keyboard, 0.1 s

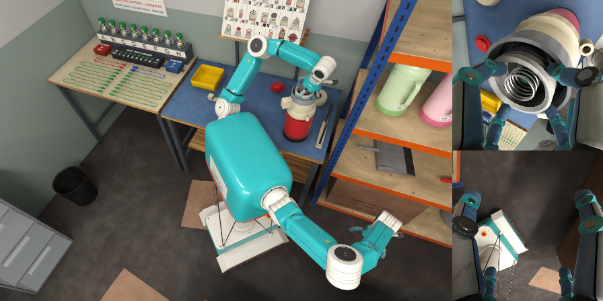R 500 1189 332, 1 100 -2, -76 0 -65, 126, tips 0 -72 124, 72 0 123, 0 73 123, -73 0 123. L 310 926 948, -10 92 38, 64 35 -68, 65, tips 0 38 123, 40 0 123, 0 -40 123, -40 0 123. Base. Camera 2019, -5 82 56, 100 6 0

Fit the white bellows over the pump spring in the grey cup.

L> a1 r2 z4
